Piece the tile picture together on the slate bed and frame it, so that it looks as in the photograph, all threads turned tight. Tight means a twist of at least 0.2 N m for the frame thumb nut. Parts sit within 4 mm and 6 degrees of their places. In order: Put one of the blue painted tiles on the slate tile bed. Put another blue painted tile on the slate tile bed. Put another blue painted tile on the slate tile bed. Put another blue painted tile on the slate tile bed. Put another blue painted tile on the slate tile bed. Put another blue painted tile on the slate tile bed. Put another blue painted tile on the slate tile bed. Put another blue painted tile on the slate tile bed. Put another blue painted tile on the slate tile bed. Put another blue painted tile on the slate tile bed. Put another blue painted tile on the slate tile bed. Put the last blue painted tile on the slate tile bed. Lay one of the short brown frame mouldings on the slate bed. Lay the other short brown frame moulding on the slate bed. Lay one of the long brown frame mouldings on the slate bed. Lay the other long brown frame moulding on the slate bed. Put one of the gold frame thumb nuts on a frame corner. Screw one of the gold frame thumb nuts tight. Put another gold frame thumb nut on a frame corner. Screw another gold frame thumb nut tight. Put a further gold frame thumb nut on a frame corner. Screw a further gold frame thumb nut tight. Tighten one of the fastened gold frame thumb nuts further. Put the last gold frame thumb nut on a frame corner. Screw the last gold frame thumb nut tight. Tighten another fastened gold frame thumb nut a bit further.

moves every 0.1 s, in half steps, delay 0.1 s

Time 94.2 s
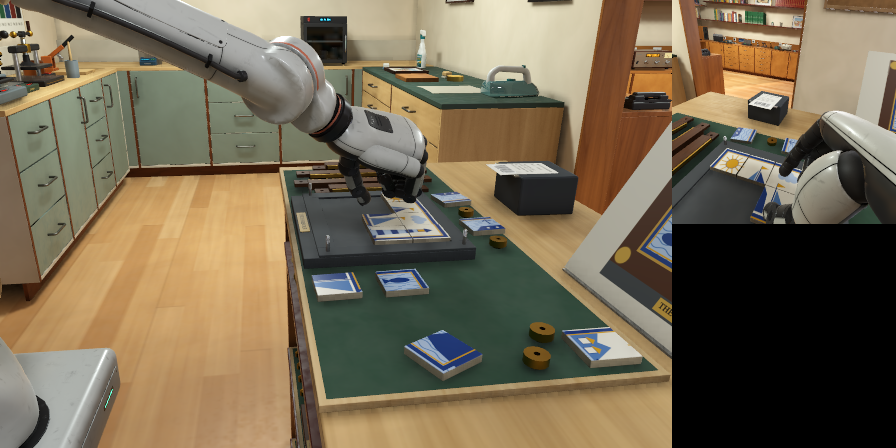C521 R522567459504586551598486515023t521535677i521598678m509561605r486557594l470556584e398485380

R495490469500470503500
R495490463500464503500
R494490459498460504500
R494492456498456504500
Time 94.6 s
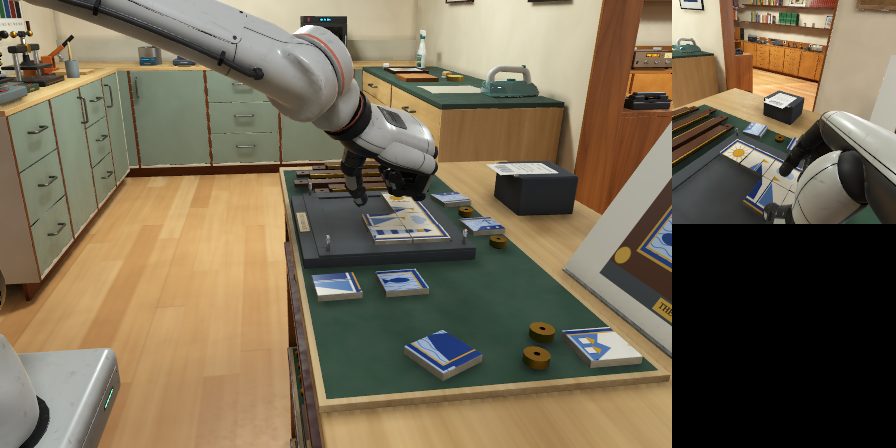C521 R520565453491586550592488536024t521535677i521598678m509561605r486557594l470556584e401485381

R493494455498454504500
R494496453498454504500
R493498452497452506500
R490500452497450506500
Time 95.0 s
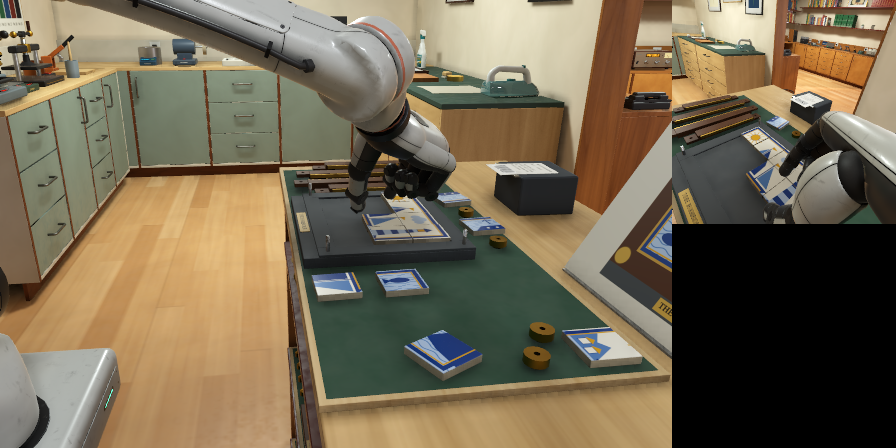C521 R518564443475587543576490565024t521535677i521598678m509561605r486557594l470556584e413487381

R490500452497448506500
R490500452494446506500
R488504450494444506500
R488508450494444506500
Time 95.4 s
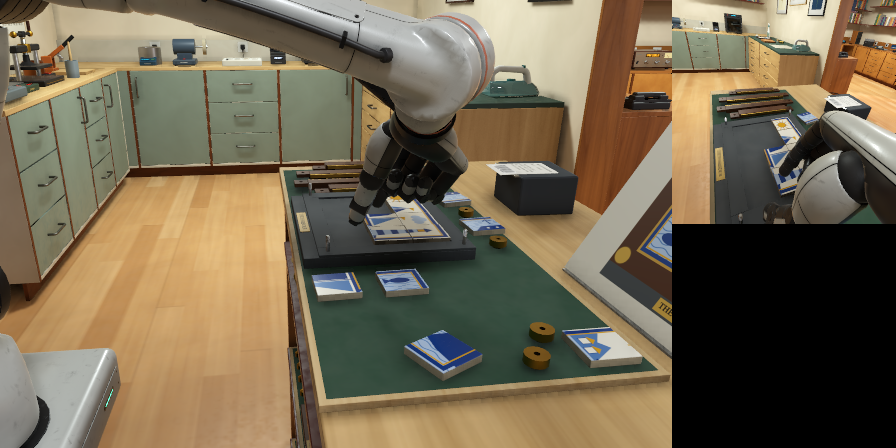C521 R514564431458587525542494591024t521535677i521598678m509561605r486557594l470556584e432493380

R486512450494444506500
R485518453494446506500
R485522456494448503500
R488520464494456503500
